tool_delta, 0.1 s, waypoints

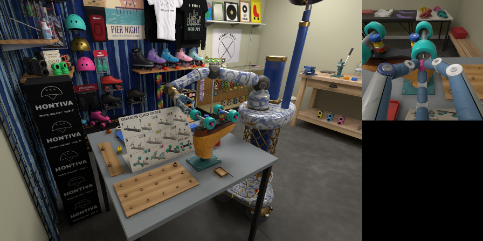R 53 376 1002, 51 27 -82, -80 49 -35, 10, tips 0 -14 145, 10 6 146, -12 6 146. Base. Camera 1424, 0 40 92, 100 0 0

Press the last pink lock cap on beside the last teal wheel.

R499501501500499500490t500512494i486493492m514492492 B500500500
